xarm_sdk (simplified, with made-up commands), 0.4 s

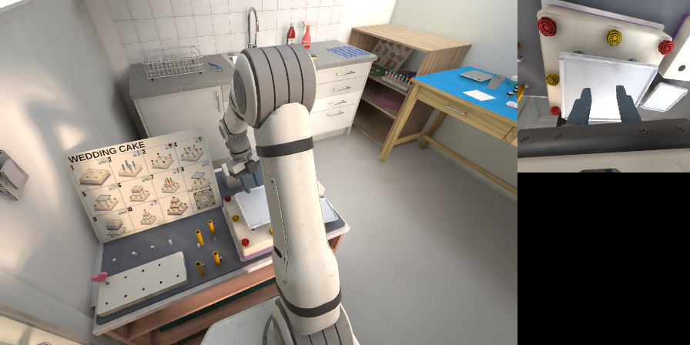R 506 -51 171, -25 -16 -95, 31 -95 8, 34. Base. Camera 0 120 744, 68 -26 -69, -36 -93 0
arm.set_servo_cartesian([505.7, -50.6, 170.6, 175.2, 16.9, 17.0])
arm.set_gripper_position(264)
base.move(0.0, 0.0, 0.0)

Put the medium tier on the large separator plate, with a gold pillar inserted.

arm.set_servo_cartesian([487.7, 51.0, 161.0, 177.2, 8.2, 9.3])
